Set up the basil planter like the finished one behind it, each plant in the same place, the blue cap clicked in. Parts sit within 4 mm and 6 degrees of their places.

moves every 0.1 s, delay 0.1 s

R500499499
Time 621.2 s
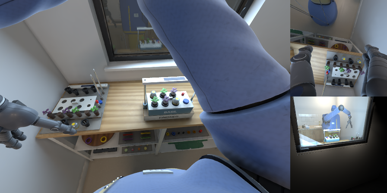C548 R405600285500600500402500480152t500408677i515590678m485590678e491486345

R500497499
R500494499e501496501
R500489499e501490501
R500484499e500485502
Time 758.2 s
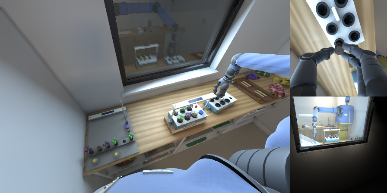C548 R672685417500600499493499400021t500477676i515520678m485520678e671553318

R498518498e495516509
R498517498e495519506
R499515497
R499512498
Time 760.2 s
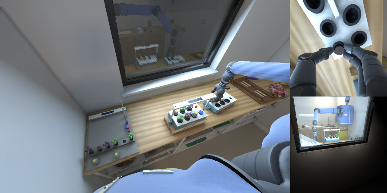C548 R672698416500600498493498400029t500473676i515525678m485525678e670561320

R482475499t500497500
R469477498
R457478497t500498501
R449479497e495492507
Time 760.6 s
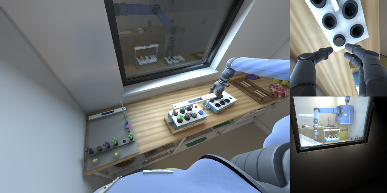C548 R663689416500600499493499400036t500471676i515529678m485529678e671558318

R443480496
R438479496
R436479494
R435480494
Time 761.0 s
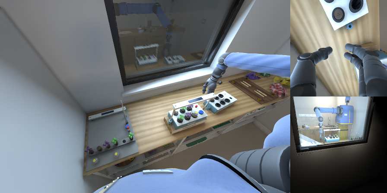C548 R638680415500600499493499400037t500470677i515529678m485529678e669554321

R435482493
R435483493500500500500e483492522
R435484491e483491522
R435484490e481495523
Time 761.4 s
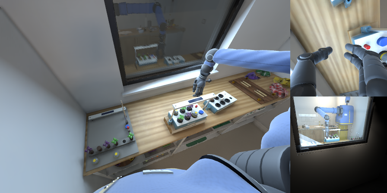C548 R610673413501600499493499400037t500470677i515529678m485529678e664551329

R435487487e481497523
R435489486e479497524
R436491483e478497524
R436494480e472491527
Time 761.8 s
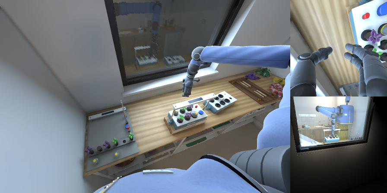C548 R583668408501600499493499400037t500470677i515529678m485529678e655549339

R437496477e472486526
R439500474e470492526
R440503470e472501524
R441505467e470505524
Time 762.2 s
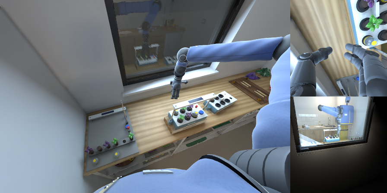C548 R556668398501600499493499400037t500470677i515529678m485529678e641545351

R443505466e470506523
R443505465e466506524
R444505463e463507524
R444504462e459507524
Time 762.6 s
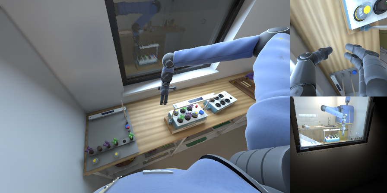C548 R532671384501600499493499400037t500470677i515529678m485529678e625546362

R445504461e457508523
R446505460e455509522
R446504460e452508521
R447503460
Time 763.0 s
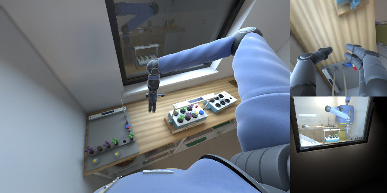C548 R508673368501600499493499400037t500470677i515529678m485529678e604549373

R447504458
R447504459e440511515
R447504460e437509512
R447504459
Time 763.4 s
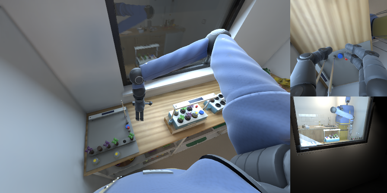C548 R488675353501600499493499400037t500470677i515529678m485529678e584552379

R446503460
R446503462
R445505462501500500500e431511500
R444508463e431512495
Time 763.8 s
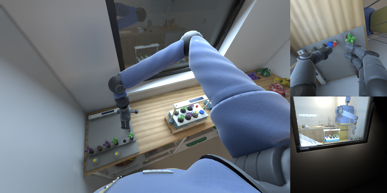C548 R462676334501600499493499400037t500470677i515529678m485529678e546556382

R444511464e436515492
R445513465e438518488
R446516465e440521485
R447515466e441514482
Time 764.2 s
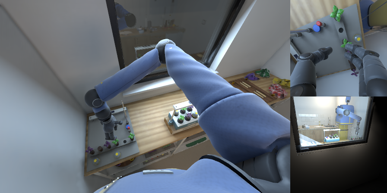C548 R439683319501600500493500400037t500470677i515529678m485529678e517565377

R452517469e443499480
R459521473e452499481
R469521480e466509484
R479523486
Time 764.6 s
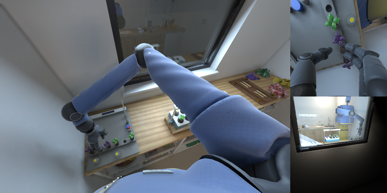C548 R420692307501600500493500400037t500470677i515529678m485529678e494567368

R489518494
R496513497
R500506498
hold
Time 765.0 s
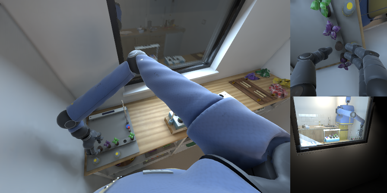C548 R415699305501600500493500400037t500470677i515529678m485529678e491572366

R500499499
hold
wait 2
R501500499
R501500500
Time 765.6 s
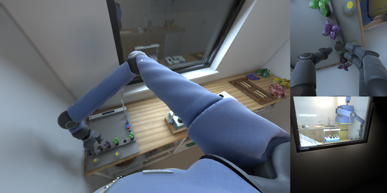C548 R415699305500600500493500400037t500470677i515529678m485529678e491572366

hold
hold
hold
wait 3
R500506499
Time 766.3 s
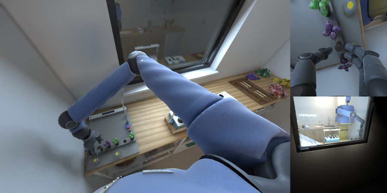C548 R415699305500600500493500400037t500470677i515529678m485529678e492572366

R499511499
R499513498
R500511498t500505500i500496500m500495500
R500508499t500506500i500495500
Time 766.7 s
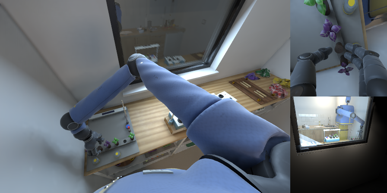C548 R415705305501600500493500400035t500470677i515528678m485528678e491576365

R500505499t500506500i500495500m500495500
Rt500506500i500495500m500495500
Rt500506500i500495500m500495500
Rt500506500i500495500m500495500
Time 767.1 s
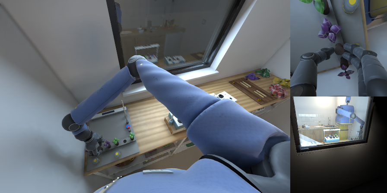C548 R415706305501600500493500400022t500478677i515522678m485523678e491577365

Rt500500499i500495500m500499500
Rt500504498i500498499m500497499
Rt500507497i500497498m500495498
Rt500507498i500498499m500496499
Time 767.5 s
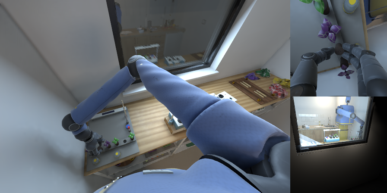C548 R415706305501600500493500400021t500478677i515521678m485522679e491577365

Rt500505499i500498499m500497499
hold
hold
R500492499
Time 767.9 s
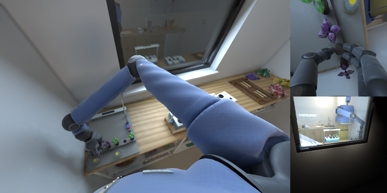C548 R415706305501600500493500400021t500479677i515522678m485522679e491577365

R500484499i500497499m500496498
R500476500
R500472501e503480504
R502465502t500505498m500496499e505475505
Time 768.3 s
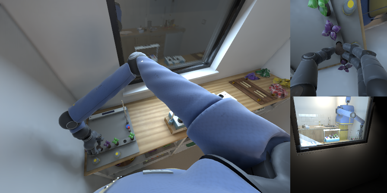C548 R415697305500600500493500400021t500479677i515522678m485522678e492571366

R504459504e509470507
R511454509
R519451515t500505498i500496499m500495499
R532461524
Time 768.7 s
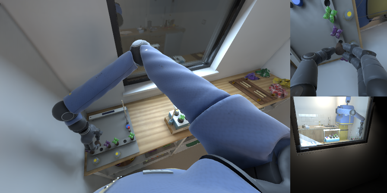C548 R420678310500600500493500400021t500479677i515522678m485522678e499556371

R545474532
R552484536
R555490536e567487518
R556494534e567487514
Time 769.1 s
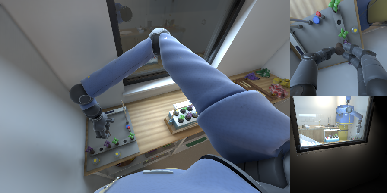C548 R441670324500600500493500400021t500479677i515522678m485522678e525549379

R555494533
R554493534
R554495534
R554496535e570492499
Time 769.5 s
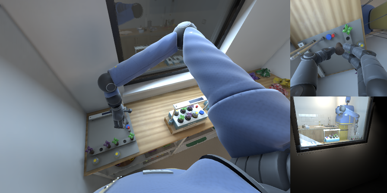C548 R465668339500600500493500400020t500479677i515521678m485522678e555545382

R553496536e568491495
R552495536e569493492
R553496536e567496488
R553496536e566496485
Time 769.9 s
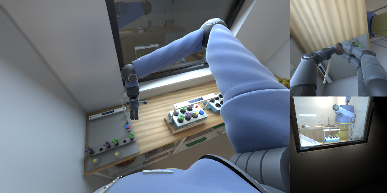C548 R488667355500600500493500400020t500479677i515521678m485522678e585542378

R553496535e564496482
R554496534e563497479
R555497532e559499477
R556497532e556499475
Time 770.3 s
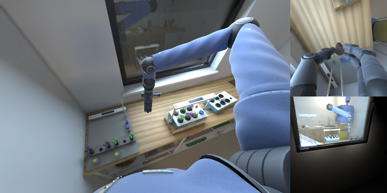C548 R512666370500600499493499400020t500479677i515521678m485522678e611540369

R557497531e553499473
R557498529e550501472
R558498528e549502470
R558497527e544503470
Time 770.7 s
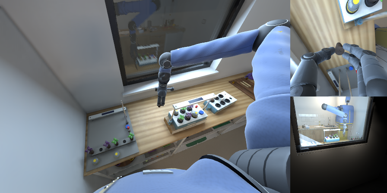C548 R537665384500600499493499400020t500479677i515521678m485522678e633540357

R559498525e541504470
R560498524e538503470
R560498524e535502470
R560498523e532506471
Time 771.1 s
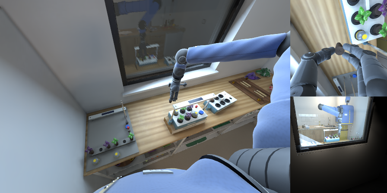C548 R564665395500600499493499400020t500479677i515521678m485522678e649540343

R560499521e528506473
R560499520e524505475
R561500519e522506476
R562501516e521506476
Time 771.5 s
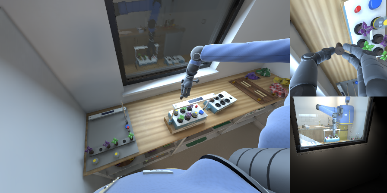C548 R591665404500600499493499400020t500479677i515521678m485522678e661542332

R563501514e520505476
R563502513e517506479
R562503512e516508480
R563504510501500499500e513508483
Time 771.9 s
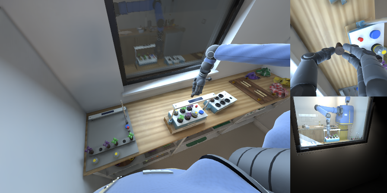C548 R618667410499600499493499400020t500479677i515521678m485522678e668545322

R564505508e511508485
R564505507e509505487
R564506505
R564506503
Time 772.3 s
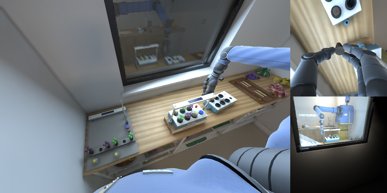C548 R647670414499600500493500400020t500479677i515521678m485522678e673547315

R564507502
R563507501e501506499
R564507501e499503502
R564508500e496503507
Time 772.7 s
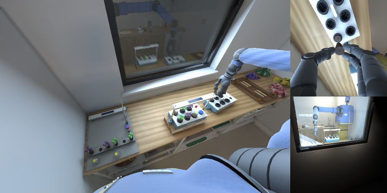C548 R675675415499600500493500400020t500479677i515521678m485522678e675550312

R562508500
R557508500
R551509500
R541507501
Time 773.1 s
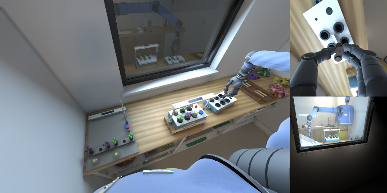C548 R701679415499600500493500400020t500479677i515521678m485522678e672552316

R532506500e490518519
R521505499e490519514
R512505498e491516513
R504501499
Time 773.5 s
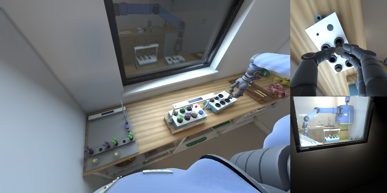C548 R712683415500600500493500400020t500479677i515521678m485522678e670558319

hold
hold
hold
R499498498
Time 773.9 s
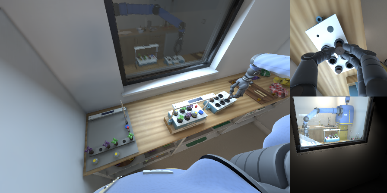C548 R712683415500600500493500400020t500479677i515521678m485522678e670558319

R498498497
hold
hold
hold
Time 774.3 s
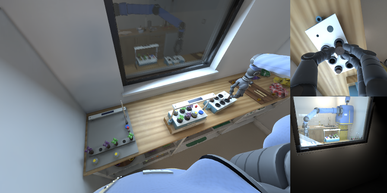C548 R712683415500600500493500400020t500479677i515521678m485522678e671558318

hold
hold
R499497498
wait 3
R498504499498500500500
R497511500496500500500
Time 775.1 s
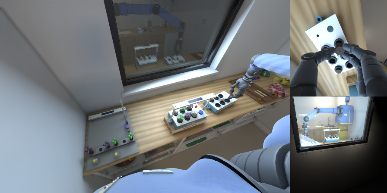C548 R712684415500600499493499400020t500479677i515521678m485522678e669558320

R497517501496500500500
R498518499
R499517497
R499514496500500499500
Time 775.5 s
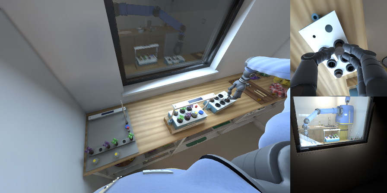C548 R712692415500600495493495400020t500479677i515521678m485522678e665563326

R499511497
R499510497
R499507498
R498505499t500503499i500497499
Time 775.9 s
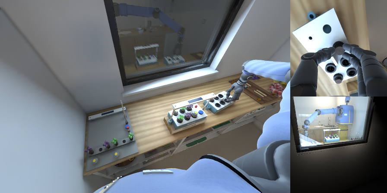C548 R712697415501600495493495400020t500479677i515521678m485522678e663566328

Rt500501500i500499500m500499500
Rt500499500i500501500m500501500
R499497497t500498500i500502500m500503500
Rt500497500i500504500m500504500
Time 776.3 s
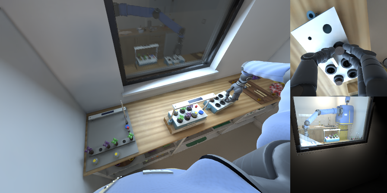C548 R712698415501600495493495400023t500477677i515523678m485523679e663567328

Rt500496500i500505500m500505500
Rt500495500i500504500m500503500
Ri500502500
hold
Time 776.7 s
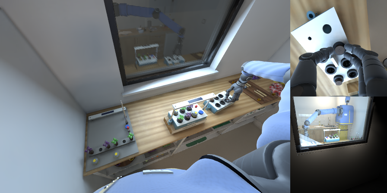C548 R712698415501600495493495400032t500472677i515527678m485527679e663567328

hold
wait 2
R496488498
R492479498t500497500i500504500m500503500
R481477498t500493500i500508500m500507500
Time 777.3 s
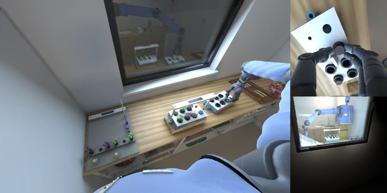C548 R711696415501600495493495400033t500471677i515527678m485527679e665564326

R468480498i500507500
R456483499500501500500
R449485498
R442486499500501501500
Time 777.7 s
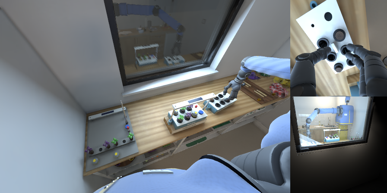C548 R699689416501600496492496400046t500465677i515534678m485534679e669560321

R438486498500502501500e501493499
R435486498
R434486497500501501500
R434488496500501501500
